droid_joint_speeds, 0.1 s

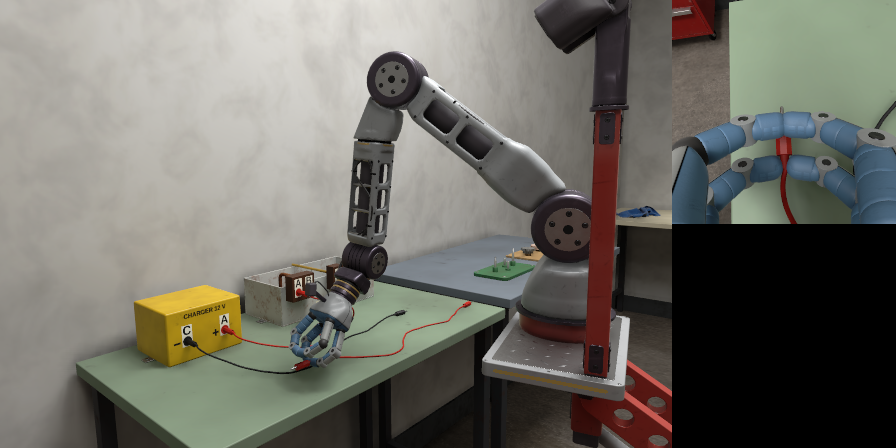R joints -8 43 131 -69 -42 101, 695 222 56, 23 66 -72, 93 -37 -4, 0, tips 18 -4 131, 18 5 132, -18 9 131, -18 -9 131. Torso joints 485. Base. Camera 127 1049 481, 50 -85 -15, -86 -50 -3

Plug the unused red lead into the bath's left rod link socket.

[0.35, -0.28, 0.23, 0.45, 0.03, 0.25, 1.00, 0.000, 0.000, 0.000, 0.000, 0.000, 0.000, 0.000, 0.000, 0.000, 0.000, 0.000, 0.000, 0.000, 0.000, 0.000, 0.00]
